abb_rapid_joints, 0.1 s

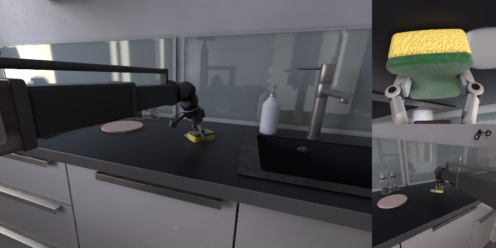R joints 11 181 169 -13 -72 36, 913 -215 937, 26 -27 -93, 72 70 0, 47. Torso joints 618. Camera 212 -385 1174, 92 31 -26, 32 -95 2
MoveAbsJ [11.4,180.8,169.2,-12.8,-72.4,36.3], vmax, fine, tool0;
g_MoveTo 46.9;
Set_torso [617.7];

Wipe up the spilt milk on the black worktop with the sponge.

MoveAbsJ [9.6,190.1,178.6,-13.2,-72.8,38.1], vmax, fine, tool0;
g_MoveTo 44.5;
